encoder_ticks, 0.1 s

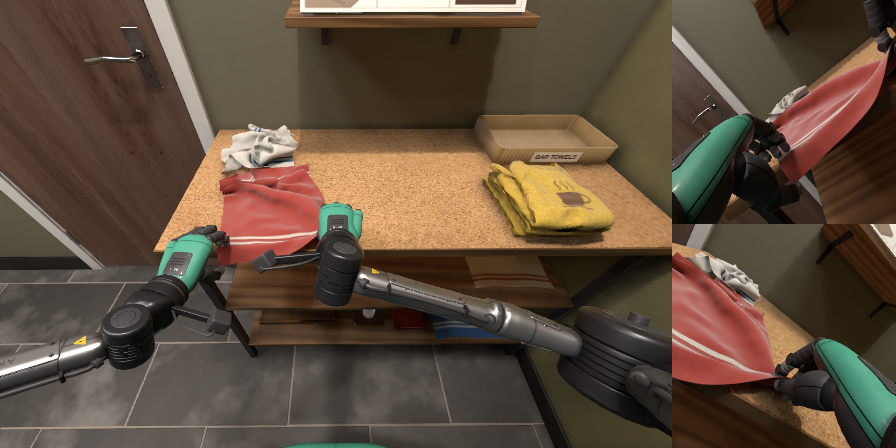R joints 53 25 -73 112 -11 -85 76, 522 8 827, 41 -2 -91, 91 -1 41, 0, tips 19 53 123, 27 61 127, 4 44 123, -13 46 122, -27 49 109. L joints 36 76 -69 130 -32 -51 103, 483 230 807, 57 -4 -82, -82 6 -57, 40, tips 15 -19 124, 21 -74 125, 4 -74 125, -12 -75 121, -27 -77 109. Torso joints 210. Base. Head 0 38. Camera 157 0 1257, 68 0 -74, 0 -100 0
2647,2328,1213,3322,1921,1085,2911,0,19,53,123,27,61,127,4,44,123,-13,46,122,-27,49,109,2459,2918,1264,3523,1687,1472,3218,40,15,-19,124,21,-74,125,4,-74,125,-12,-75,121,-27,-77,109,210,0,0,2048,2048,2479

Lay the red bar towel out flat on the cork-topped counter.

2647,2328,1213,3322,1921,1085,2911,0,20,80,106,19,35,116,5,40,121,-13,46,122,-27,49,109,2413,2891,1255,3483,1519,1446,3320,40,15,-19,124,21,-74,125,4,-74,125,-12,-75,121,-27,-77,109,210,0,0,2048,2047,2479
